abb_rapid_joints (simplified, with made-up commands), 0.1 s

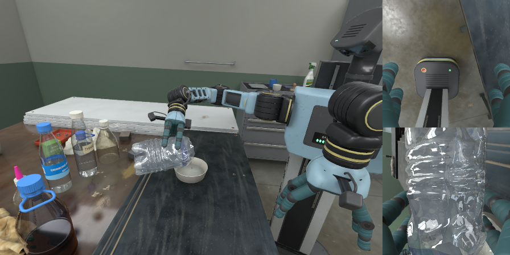R joints 98 125 -89 121 -61 50 -46, 408 -460 155, 77 32 -55, -43 -38 -82, 81, tips 19 -48 131, 19 50 132, -19 48 132, -19 -48 132. L joints 109 -5 -93 63 -71 95 -22, 467 -86 150, 0 0 -100, 0 -100 0, 112, tips 19 66 131, 19 -66 131, -19 -66 131, -19 66 131. Torso joints 567. Camera 813 -192 440, -82 -41 -39, -46 89 4
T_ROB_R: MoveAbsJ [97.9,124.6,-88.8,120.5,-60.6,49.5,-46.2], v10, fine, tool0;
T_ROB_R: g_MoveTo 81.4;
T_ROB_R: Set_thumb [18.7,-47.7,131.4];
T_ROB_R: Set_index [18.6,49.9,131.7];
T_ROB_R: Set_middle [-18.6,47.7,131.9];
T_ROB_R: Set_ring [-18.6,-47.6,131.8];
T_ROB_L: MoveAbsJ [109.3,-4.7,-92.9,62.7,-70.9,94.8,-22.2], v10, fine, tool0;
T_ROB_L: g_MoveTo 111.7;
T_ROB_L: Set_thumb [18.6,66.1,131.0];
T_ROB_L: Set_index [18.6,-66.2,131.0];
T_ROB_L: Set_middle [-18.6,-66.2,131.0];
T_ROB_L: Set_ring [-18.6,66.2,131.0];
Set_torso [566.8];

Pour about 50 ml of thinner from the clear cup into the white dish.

T_ROB_R: MoveAbsJ [98.1,125.1,-89.1,121.0,-60.6,49.0,-46.7], v20, fine, tool0;
T_ROB_R: g_MoveTo 66.8;
T_ROB_R: Set_thumb [18.7,-32.0,131.4];
T_ROB_R: Set_index [18.6,24.9,130.7];
T_ROB_R: Set_middle [-18.6,23.8,130.9];
T_ROB_R: Set_ring [-18.6,-23.9,130.9];
T_ROB_L: MoveAbsJ [109.3,-4.6,-92.9,62.8,-70.9,94.8,-22.2], v10, fine, tool0;
